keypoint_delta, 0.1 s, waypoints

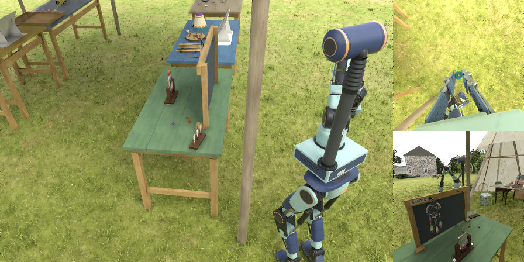R 856 1185 1530, 4 94 33, 99 0 -12, 21. Base. Camera 1360, -3 62 78, 100 5 0

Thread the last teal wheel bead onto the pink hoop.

R500500499504501500493501502 B460577400
